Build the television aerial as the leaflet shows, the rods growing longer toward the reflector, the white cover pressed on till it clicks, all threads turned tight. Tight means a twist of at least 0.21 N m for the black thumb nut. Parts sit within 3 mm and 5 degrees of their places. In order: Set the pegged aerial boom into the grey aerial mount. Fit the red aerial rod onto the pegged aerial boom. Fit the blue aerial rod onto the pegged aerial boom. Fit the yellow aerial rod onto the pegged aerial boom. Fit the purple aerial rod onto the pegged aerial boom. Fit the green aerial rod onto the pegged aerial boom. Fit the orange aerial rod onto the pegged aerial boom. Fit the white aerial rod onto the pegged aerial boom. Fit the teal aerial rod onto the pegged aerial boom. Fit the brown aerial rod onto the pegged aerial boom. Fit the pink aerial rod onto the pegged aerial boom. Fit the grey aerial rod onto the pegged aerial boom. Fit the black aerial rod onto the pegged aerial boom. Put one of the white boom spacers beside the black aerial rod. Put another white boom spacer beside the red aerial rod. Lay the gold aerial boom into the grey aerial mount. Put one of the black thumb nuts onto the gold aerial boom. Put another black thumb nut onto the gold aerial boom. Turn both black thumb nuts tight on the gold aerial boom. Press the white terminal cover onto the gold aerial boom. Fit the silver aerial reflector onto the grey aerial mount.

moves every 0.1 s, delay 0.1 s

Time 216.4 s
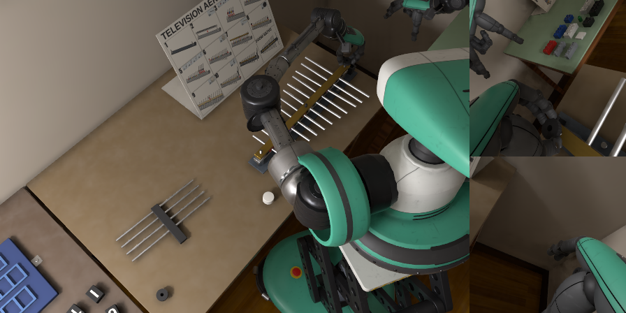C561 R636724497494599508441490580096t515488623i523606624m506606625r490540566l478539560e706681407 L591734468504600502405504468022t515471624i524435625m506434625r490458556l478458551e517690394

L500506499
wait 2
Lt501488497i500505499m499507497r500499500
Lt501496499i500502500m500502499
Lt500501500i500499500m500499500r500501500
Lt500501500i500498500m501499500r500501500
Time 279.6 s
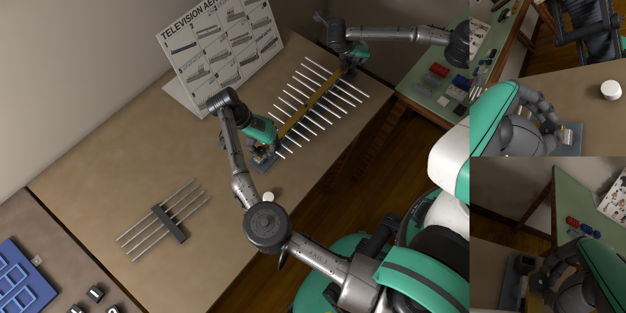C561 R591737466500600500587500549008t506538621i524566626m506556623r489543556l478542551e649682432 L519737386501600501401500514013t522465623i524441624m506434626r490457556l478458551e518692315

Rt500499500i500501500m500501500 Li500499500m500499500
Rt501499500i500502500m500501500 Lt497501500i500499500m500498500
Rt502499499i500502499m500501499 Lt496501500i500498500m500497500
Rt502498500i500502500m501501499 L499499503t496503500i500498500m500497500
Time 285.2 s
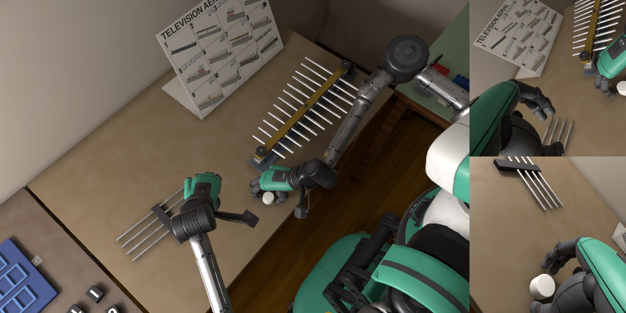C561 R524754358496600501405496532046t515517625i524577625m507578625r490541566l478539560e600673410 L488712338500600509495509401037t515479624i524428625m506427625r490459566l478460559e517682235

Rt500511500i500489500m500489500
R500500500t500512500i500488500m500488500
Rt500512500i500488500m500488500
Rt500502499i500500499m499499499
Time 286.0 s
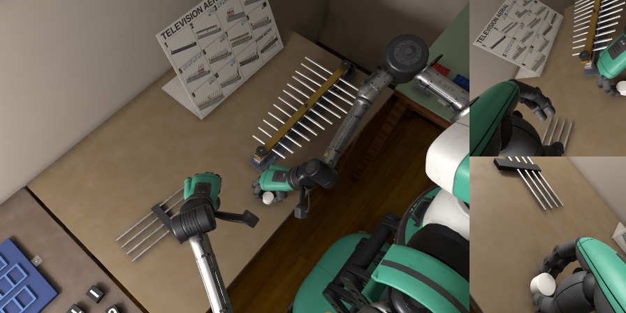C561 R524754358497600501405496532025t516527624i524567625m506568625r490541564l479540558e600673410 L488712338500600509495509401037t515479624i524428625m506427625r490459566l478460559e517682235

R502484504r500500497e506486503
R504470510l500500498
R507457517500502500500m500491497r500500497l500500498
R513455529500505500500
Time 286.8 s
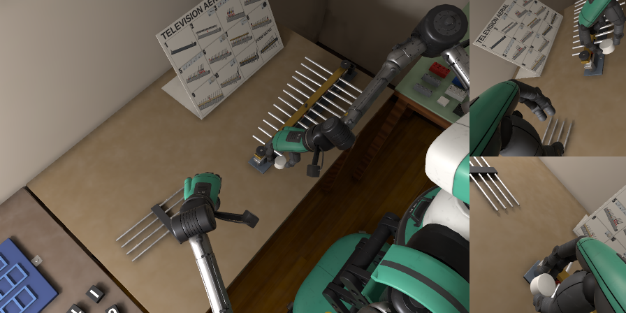C561 R533732378496600501410496543025t515527624i524566625m507567625r490541558l478540553e618660420 L488712338500600509495509401037t515479624i524428625m506427625r490459566l478460559e517683235

R528494563501513499500e547500516
R528494562501513500500e547503513
R528494562500512500500r500501499e548504510
R527497559500510500500e544507507
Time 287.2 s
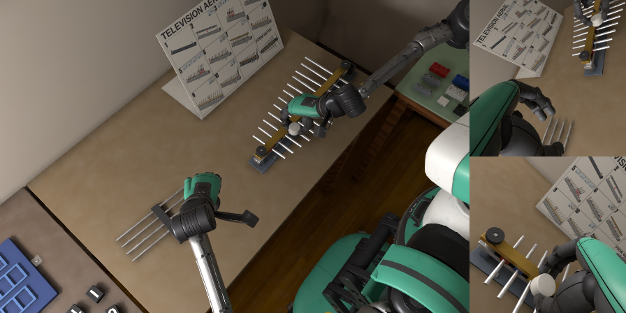C561 R544729404496600502419496559025t515527624i524566625m507567625r490542556l478541551e637660427 L488712338500600509495509401037t515479624i524428625m506427625r490459566l478460559e517683235

R524501554500507499500e539509505
R519506543500504499500e529511503
R513509530e520510502
R508508517e511506501
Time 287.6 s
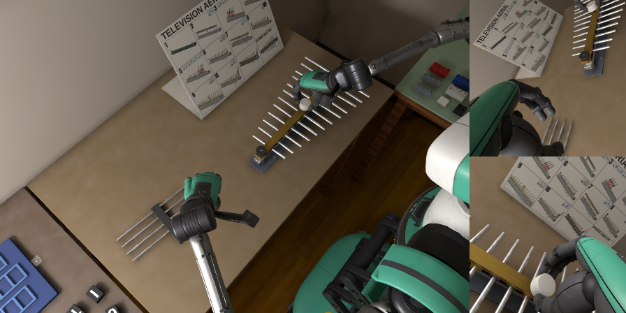C561 R553730424496600501425496566025t515527624i524566625m507567625r490543556l478541551e654664430 L488712338500600509495509401037t515479624i524428625m506427625r490459566l478460559e517683235

R504505507
hold
hold
hold
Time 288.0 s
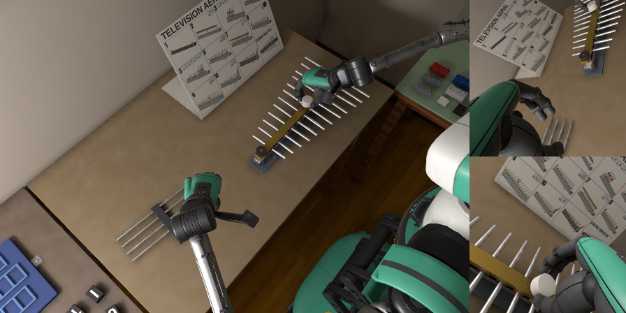C561 R554732427496600502425496566025t515527624i524566625m507567625r490543556l478541551e657666430 L488712338500600509495509401037t515479624i524428625m506427625r490459566l478460559e517682235

hold
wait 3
R499502500
R500504500
R500505499
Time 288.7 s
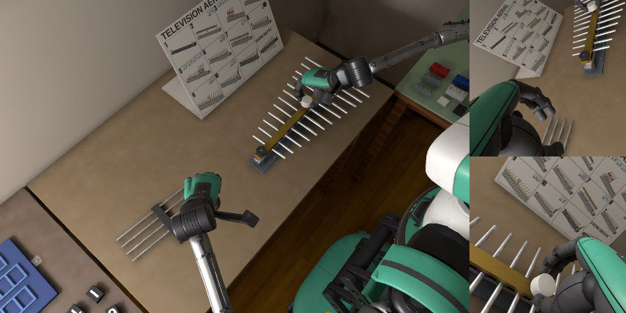C561 R554732427496600502425496566025t515527624i524566625m507567625r490543556l478541551e656666430 L488712338500600509495509401037t515479624i524428625m506427625r490459566l478460559e517682235

R500505499t502517495
R500505500
R500506500
hold
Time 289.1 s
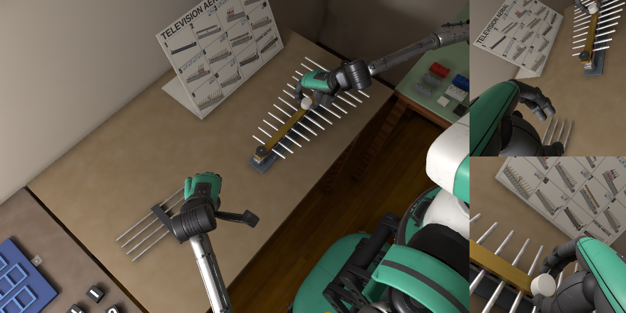C561 R554734427497600502425496566025t515527624i524566625m507567625r490543556l478541551e656667430 L488712338500600509495509401037t515479624i524428625m506427625r490459566l478460559e517682235

hold
hold
Rt503520494i498491498m499489496
Rt504530489i498486496m499485494
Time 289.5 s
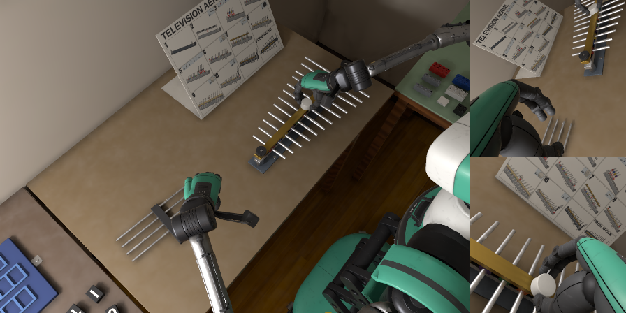C561 R554735427497600502425496566025t515527624i524566625m506567625r490543556l478541551e656667430 L488712338500600509495509401037t515479624i524428625m506427625r490459566l478460559e517682235

R500501500t504531488i498485495m499484493
R500504500t504532488i498484495m500483493
R500507500
R500508500
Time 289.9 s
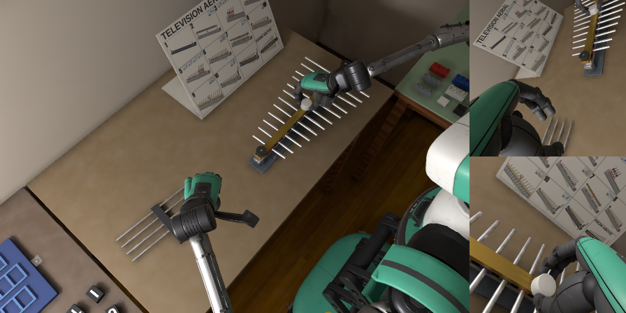C561 R554736427496600502425496566023t515527624i524565625m506566625r490543556l478541551e656667430 L488712338500600509495509401037t515479624i524428625m506427625r490459566l478460559e517682235

R500510499
R500511499
R500512500
hold
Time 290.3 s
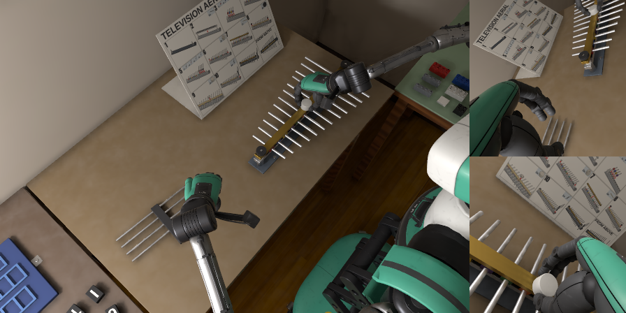C561 R554737427496600502425495566022t515528624i524563625m506566624r490543556l478541551e655668430 L488712338500600509495509401037t515479624i524428625m506427625r490459566l478460559e517682235

hold
hold
R500511500
R500513500
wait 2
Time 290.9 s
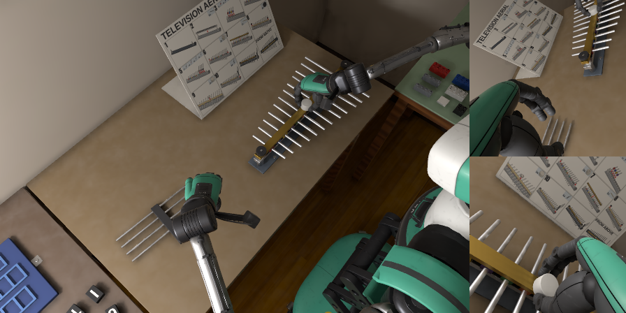C561 R554737427495600502425495566021t516528624i524562624m506565624r490543556l478541551e655668430 L488712338500600509495509401037t515479624i524428625m506427625r490459566l478460559e517682235

hold
R501509500
R501506500t503532487i498488496m499486495
R500503500
R500500500
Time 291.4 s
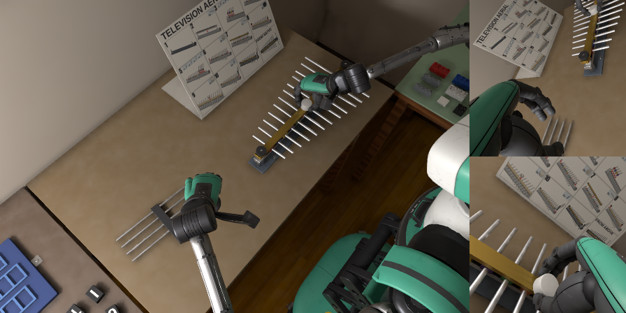C561 R554737427496600502425495566021t516528624i524562624m506565624r490543556l478541551e655668430 L488712338500600509495509401037t515479624i524428625m506427625r490459566l478460559e517683235

R500497500
R500496500
R500496500t502528490i498489496m500486495l500501500
Rt502530489i498488496
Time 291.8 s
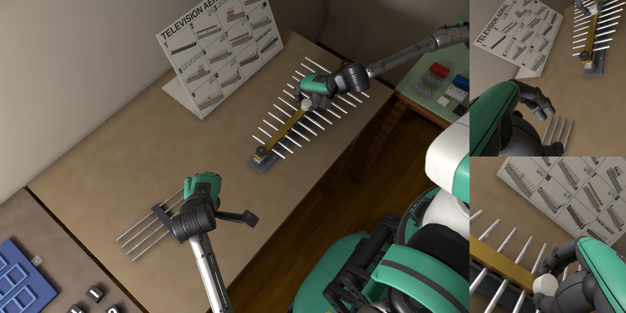C561 R554737427497600502425496566021t516528624i524563625m506566625r490543556l478541551e655668430 L488712338500600509495509401037t515479624i524428625m506427625r490459566l478460559e517683235

R500496500t503531488i498487496m500485494
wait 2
R500498500t501516495i499493498m499492497e499496500 L494509498t501499500
R500499500t499500500i499500500m499500500 L488518497500497500500t501493499i500503499m500503499r500500498l501500499
Rt500499500i500501500m500501500 L485522497499486500500t500498500i500501500m500501500r500501500l501501500
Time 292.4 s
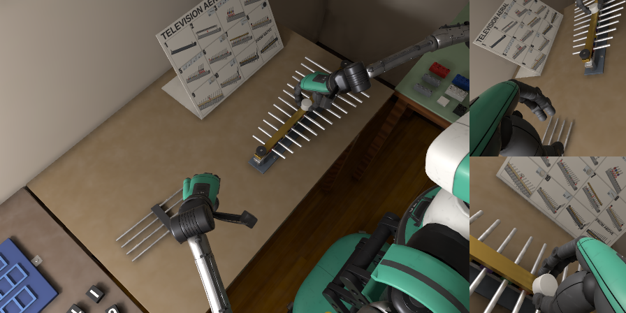C561 R554737427496600502425496566022t516528624i524563625m506566625r490543556l478542551e655668430 L487713338500600509495509401037t515479624i524428625m506427625r490459566l478460559e517683235

Rt500499500i500502500m501502500 L485520497499474500500t500493499i499504499m500503499r500500498l500500499
R501495500t500500499i500503500m501502500 L487518498499466500500t500503501i500499501m500499501r500500501l500500501
R501490499t500499500i500503500m500503500 L489517498499463500500
R501484499t500493500i500509500m500508500r500500503l501498502 L489515498499461500500
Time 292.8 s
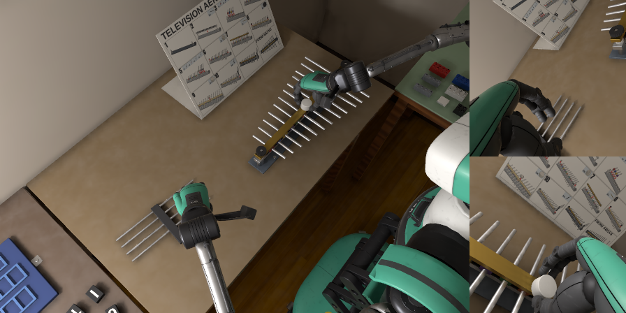C561 R554736427496600502425496566028t516524625i524566625m506568625r490543556l478542551e655667430 L481721337498600507525507403029t515474624i523430625m506430624r490460565l479461559e519683233

R500480500t500492500r500499504l500499502 L489515498499461500500t500502500
R500480500t500495500m500504500r500498507l500499504 L490514499499461500500
R500483500l500499503 L490513499499461500500
R501487499i500501500r500500503l501498504 L490513500499461500500e487504521
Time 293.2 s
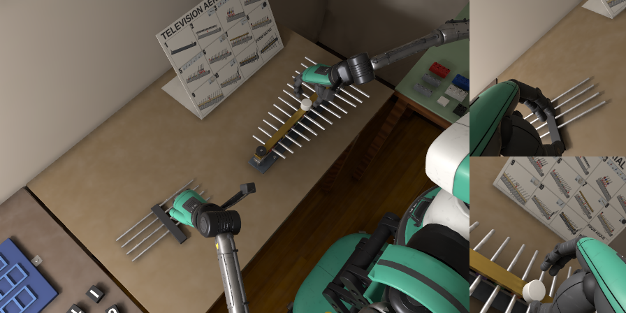C561 R554728427496600502425496566043t516517624i524574625m506576625r490541562l478541554e657665430 L476728336496600504575506435035t515478624i524428626m506428625r490460566l479461560e518685234

R500488500r500500502l501498503e501493498 L490513499499461500500
R500493500t499501500r500500502l501499504 L490513499499461501500
Rl500500502 L490513499499460500500
Rr500500502 L490514499499460500500
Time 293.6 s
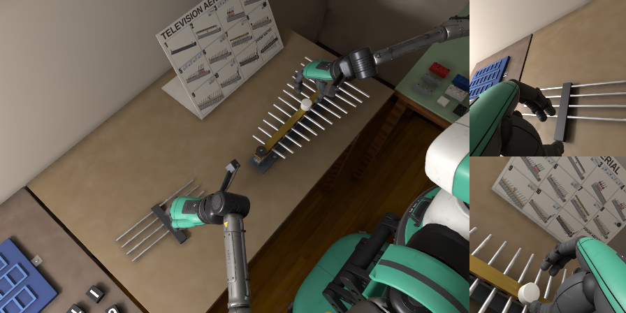C561 R554724427496600502425496566042t515518625i524575625m506575625r490541565l479539559e657663429 L472734336496600502598505483035t515478624i524428626m506428625r490460566l479461560e513687243

Rl500500501 L489514499499461500500
L489515498499461500500
L488515498500461500500e493509537
L488517498500464500500e495508535
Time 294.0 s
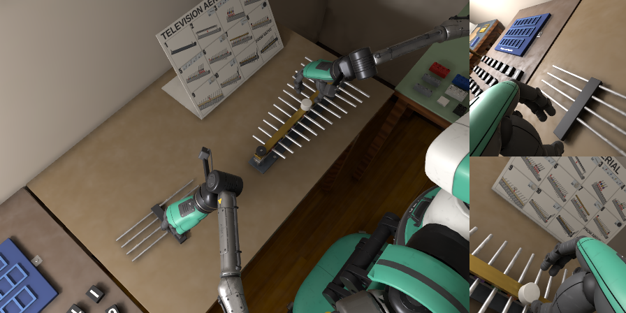C561 R554724427496600502425496566042t515518625i524575625m506575625r490541566l478539560e657663429 L467740335496600500593503537035t515478624i524428626m506428625r490460566l479461560e508691258

L487517499500469500500e497508531
L487518499500481500500
L488516499500492500500
L492510498
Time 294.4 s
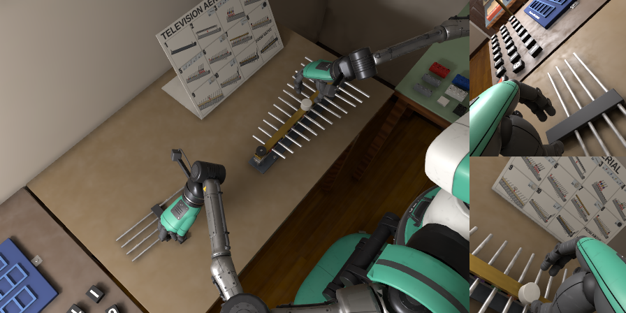C561 R554724427496600502425496566042t515518625i524575625m506575625r490541566l478539560e657663429 L462747334497600499574502567035t515478624i524428626m506428625r490460566l479461560e507695270

hold
L500500499
hold
hold
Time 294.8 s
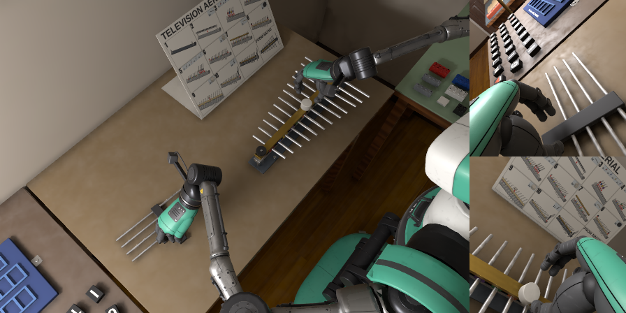C561 R554724427496600502425496566042t515518625i524575625m506575625r490541566l478539560e657663429 L461749334497600499574502567035t515478624i524428626m506428625r490460566l479461560e507696270

L501506500
L501512501
L501515501
L501512500
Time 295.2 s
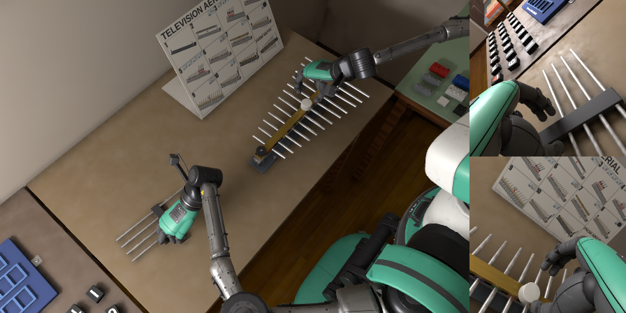C561 R554724427496600502425496566042t515518625i524575625m506575625r490541566l478539560e657663429 L461752334497600499574503567035t515478624i524428626m506428625r490460566l479461560e507697271

L501508500
hold
L500500500
hold
hold
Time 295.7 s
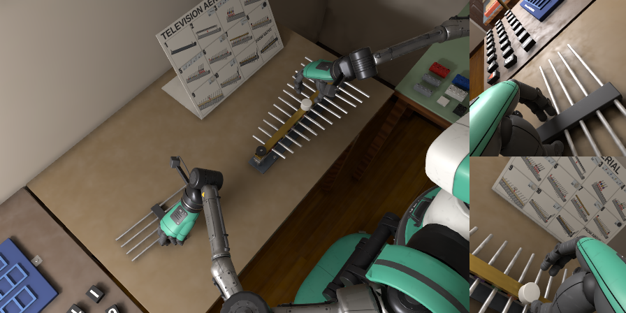C561 R554724427496600502425496566042t515518625i524575625m506575625r490541566l478539560e657663429 L461755334497600499574502567035t515478624i524428626m506428625r490460566l479461560e507698271

R499490499t500505500i500495500m500495500 Lt500495500i500506500m500506500
R497478498500498500500 Lt500489500i500512500m500511500
R495463496500490500500t500505500i500495500m500495500 Lt500488500i500513500m500512500
R493454494500480499500t501506499m500497499r500500499l500500499 Lt500489500i500507500m500506500
R493449494500471499500t500501500m500499500l501500500 Lt501496499i499503499m500502499
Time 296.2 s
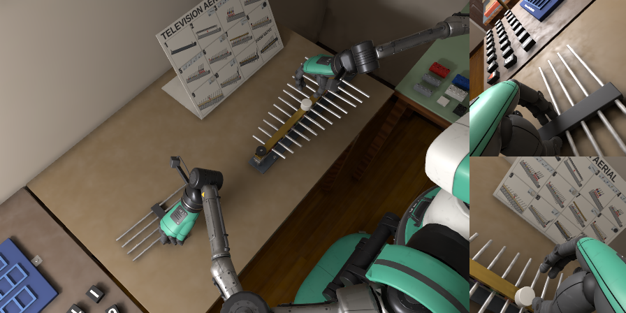C561 R553718426496600502423496564033t515522625i524571625m506571625r490541566l478539560e658661429 L461755334497600499574502567022t515473624i524436626m506435626r490460566l479461560e507698271

R492449494500466499500e503492497 Lt501486495i498508496m500506496r500500497l500500498
R492450495499464499500e497493498 Lt502477491i498513495m499511494
R492450494499464499500e489491498 L500501500t503474490i498513495r500500497l501500497
R493451494500468499500 Lt503474490i498514495m499512495r500500497
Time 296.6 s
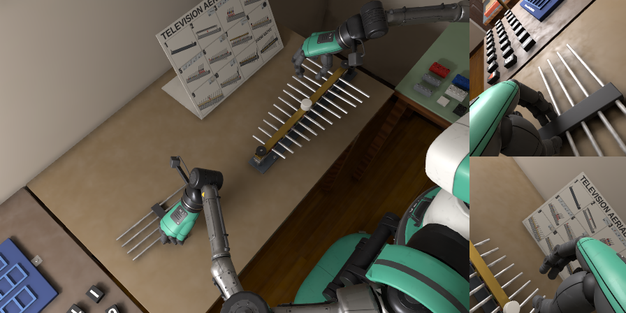C561 R550698424497600501404497528030t515524624i524569625m506569625r490541566l479539560e659658427 L461755334497600499574502567019t515472625i524438626m507437625r490459565l479461559e507698271

R493452494500474500500 L500499500t503474491r500500497l501499498
R495462495500485500500 L503490502r500500497l500500498
R496474497 L507478506r500500497l500500498
R499487499 L514465514500501501500
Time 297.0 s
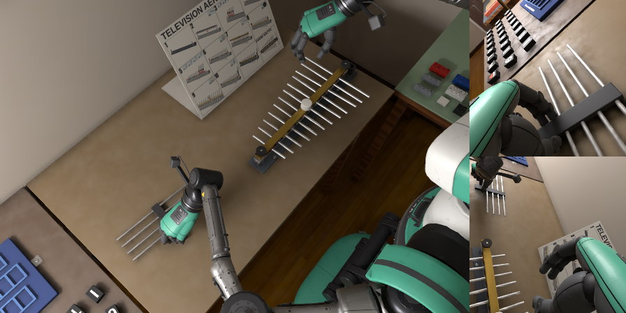C561 R547677421498600500401498487030t515524624i524569625m506569625r490541566l479539560e652655427 L461754334497600499574502567018t515471624i524438625m506438625r490460561l479460555e507698271

L522459521501503502500r500499497l500499498e497486510
L530462528507512505500
R500500500 L535471532512520508500
L537480532516525509500r500499498l500499498
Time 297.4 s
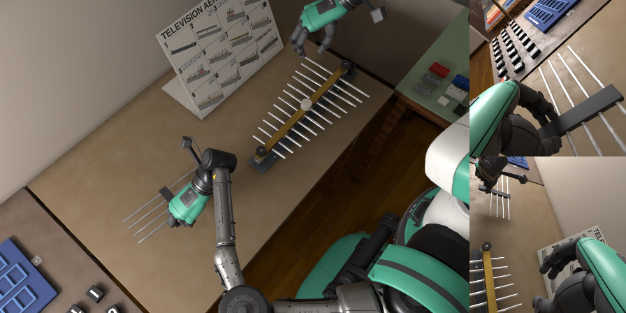C561 R547674421498600500401498486030t515524624i524569625m506569625r490541566l479539560e651654426 L469739343494600503578503562018t515471624i524438625m506438625r490459558l479460553e506693273

L535486530518527508500
L532489528519528506500
L529490527520528505500r499499499e504497471
L527490526521528503500e506498470
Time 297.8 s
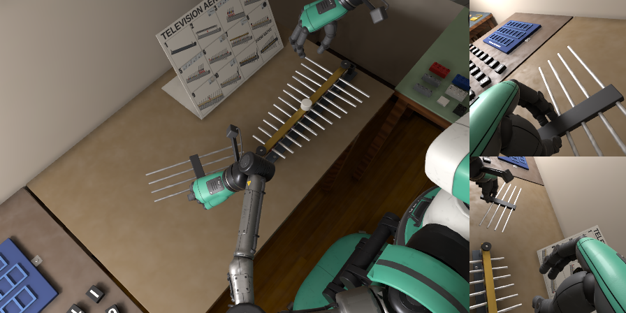C561 R547673421498600500401498486030t515524624i524569625m506569625r490541566l479539560e651654426 L483733356488595529595502531018t515471624i524438625m506438625r490458556l478459551e507693264

L526491525521528501500e508501470
L525491524521528499500e509502472
L524492524521528497500e508500476
L523492525520528495500
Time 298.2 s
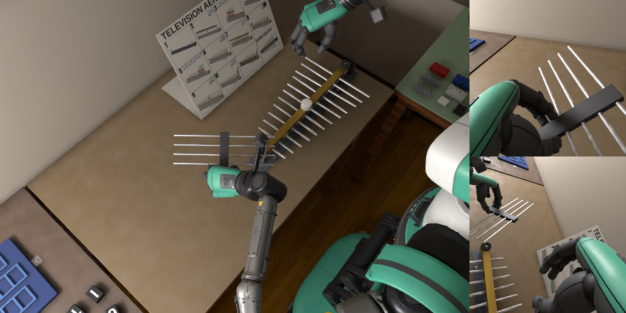C561 R547673421498600500401498486030t515524624i524569625m506569625r490541566l479539560e651653426 L495728368502583556600502493018t515471624i524438625m506438625r490458556l478458551e510693254

L522493525520528493500
L521492526519527491500
L520493525518526490500
L517493521515522491500
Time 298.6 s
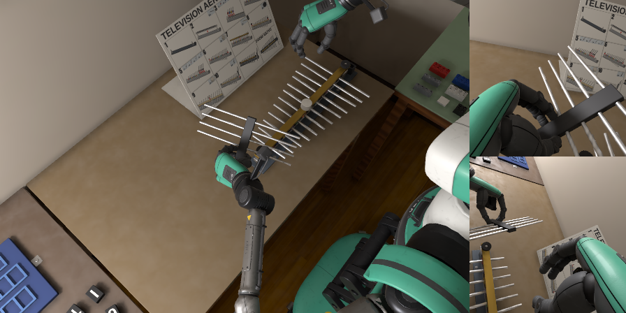C561 R547674421498600500401498486030t515524624i524569625m506569625r490541566l479539560e651654426 L506725379534564569590501455018t515471624i524438625m506438625r490458556l478458551e511694249

L512494517512517492500
L510495515509514493500
L509495516508513493500
L513495519508516491500e501531523
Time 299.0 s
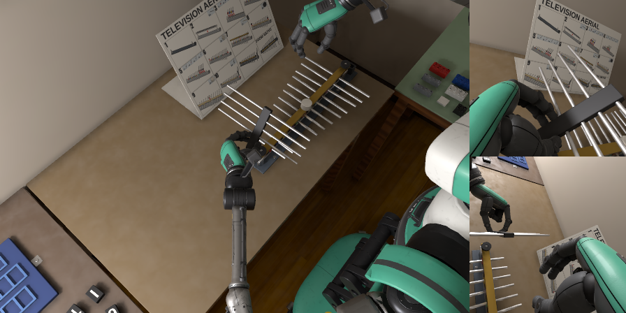C561 R547673421498600501401498487030t515524624i524569625m506569625r490541566l479539560e651654426 L513722386559547566574501433018t515471624i524438625m506438625r490458556l478458551e510694254

L518494523510520488500e506549531
L523493527511523486500e510552543
L527490533511525484500
L532489538509526482500
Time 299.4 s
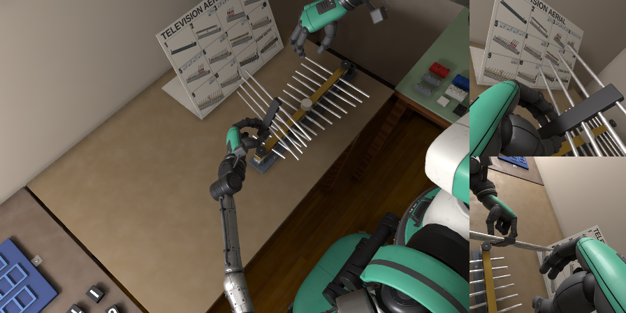C561 R547674421498600501401498487030t515524624i524569625m506569625r490541566l479539560e651654426 L520719395580530552555500416018t515471624i524438625m506438625r490458556l478458551e511709266

L536488541507527481500
L538487542505522484500
L539486540503513491500e517498556
L534488533501505496500e512494536
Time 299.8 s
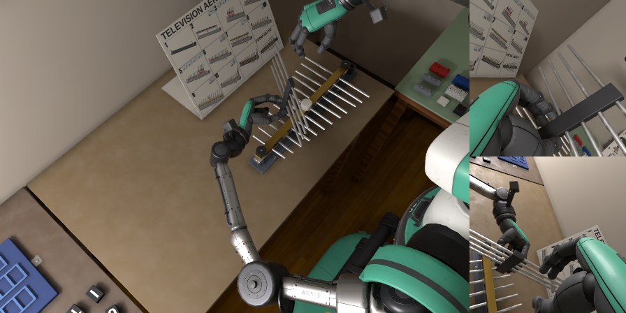C561 R547674421498600501401498486030t515524624i524569625m506569625r490541566l479539560e651654426 L534714410598503521521500402018t515471624i524438625m506438625r490458556l478458551e518719295

L525490524e507494522
L514494514
L506498506m500511496r500499500
hold
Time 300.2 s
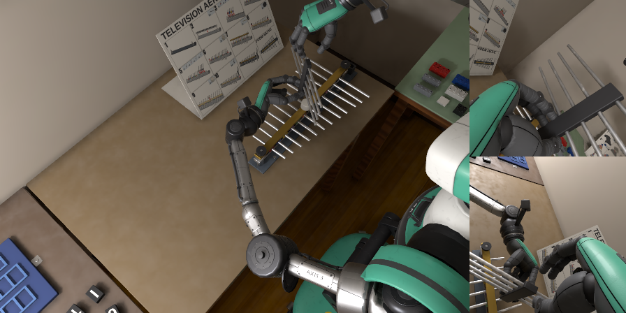C561 R547673421498600501401498486030t515524624i524569625m506569625r490541566l479539560e651654426 L545710420599499516516501401018t515471624i524438625m506438625r490458556l478458551e522717307

hold
hold
R501507499500499500500
R502515499500498499500 L500499500
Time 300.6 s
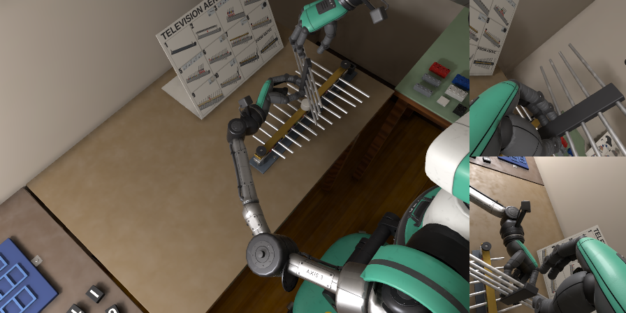C561 R547674421498600501401498486030t515524624i524569625m506569625r490541566l479539560e651654426 L545710421599500517517500401018t515471624i524438625m507437625r490457556l478458551e522717307

R502521499
R501521499
R500520499501500500500e505503501
R500517499
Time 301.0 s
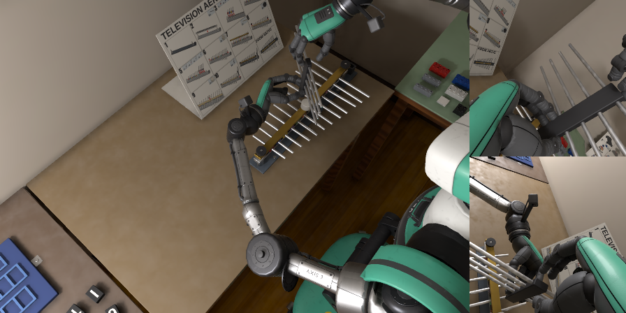C561 R547680420499600500401499485030t515524624i524569625m506569625r490541566l479539560e652657427 L545710421599500517517500401018t515471624i524438625m507437625r490457556l478458551e522717307

R500509499
hold
R500500500
hold
